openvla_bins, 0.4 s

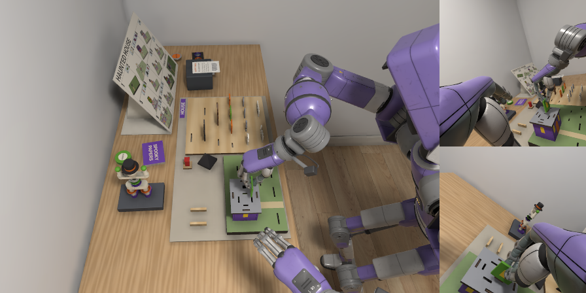R 89 99 852, -9 62 78, -100 -4 -8, 0, tips 15 39 124, 24 54 125, 6 53 125, -10 43 56. L 140 228 658, -10 6 99, 68 73 2, 96, tips 15 12 123, 21 -106 124, 4 -106 125, -13 -107 122. Base. Camera 887, 0 -62 -78

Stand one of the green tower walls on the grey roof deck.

130 139 125 128 128 128 0 128 128 128 128 128 128 128 128 128 128 128 128 128 128 128 128 128 128 255 128 128 128 128 128 128 128 128 128 128 128 128 128 128 128
